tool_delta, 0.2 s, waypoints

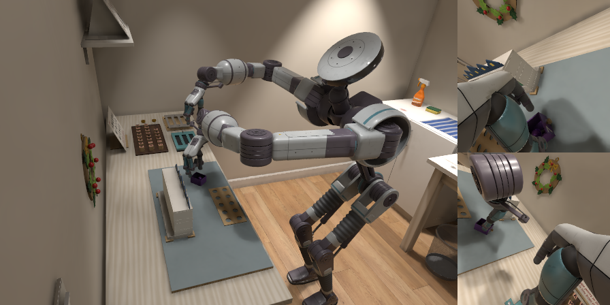R -153 702 1530, -4 100 -6, -60 -8 -80, 36, tips 22 19 153, 21 97 155, 9 55 93. L -119 838 1251, 14 99 -8, 54 0 84, 36, tips 21 -19 153, 21 -97 155, 9 -54 92. Base. Camera 909, 3 51 86, 100 -5 0

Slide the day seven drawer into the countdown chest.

R500500500500500500499t500500500i500500500m500499499 L501500504500500499500t500500500i500500500m500500500 B500500500
